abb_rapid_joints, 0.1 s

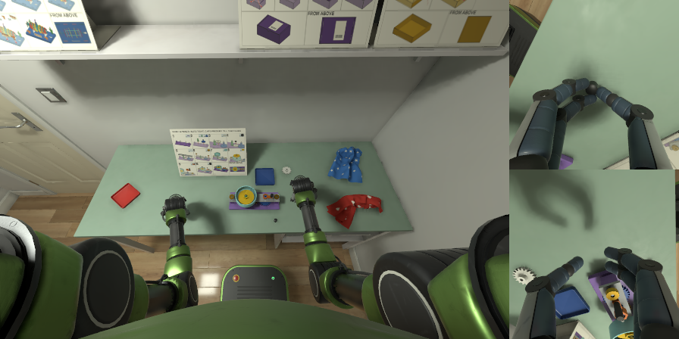R joints -3 -1 87 -17 -50 -153, 519 -219 887, 0 0 -100, -96 29 0, 30, tips 0 -24 145, 12 23 147, -12 23 146. L joints 21 -6 84 -16 -40 -155, 444 378 838, 0 0 -100, 80 60 0, 3, tips 0 12 144, 12 -15 147, -12 -2 144. Torso joints 804. Base. Head 0 57. Camera 103 0 1796, 54 0 -84, 0 -100 0
T_ROB_R: MoveAbsJ [-3.4,-0.9,87.3,-17.1,-49.6,-152.8], vmax, fine, tool0;
T_ROB_R: g_MoveTo 30.2;
T_ROB_R: Set_thumb [0.0,-24.4,145.4];
T_ROB_R: Set_index [11.5,22.9,146.7];
T_ROB_R: Set_middle [-11.5,22.8,146.3];
T_ROB_L: MoveAbsJ [20.6,-6.1,84.3,-16.0,-40.2,-155.1], vmax, fine, tool0;
T_ROB_L: g_MoveTo 3.4;
T_ROB_L: Set_thumb [0.0,11.6,144.1];
T_ROB_L: Set_index [11.5,-15.3,146.5];
T_ROB_L: Set_middle [-11.5,-2.4,144.4];
Set_torso [803.5];
Set_base [0.0,0.0,0.0];
Set_head [0.1,57.3];

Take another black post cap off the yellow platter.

T_ROB_R: g_MoveTo 30.5;
T_ROB_R: Set_thumb [0.0,-23.9,145.5];
T_ROB_R: Set_index [11.5,22.8,146.8];
T_ROB_R: Set_middle [-11.5,22.8,146.2];
T_ROB_L: MoveAbsJ [20.5,-5.4,83.5,-16.0,-40.9,-155.1], vmax, fine, tool0;
T_ROB_L: g_MoveTo 0.0;
T_ROB_L: Set_thumb [0.0,5.3,141.8];
T_ROB_L: Set_index [11.5,-3.1,142.0];
T_ROB_L: Set_middle [-11.5,-5.4,145.7];
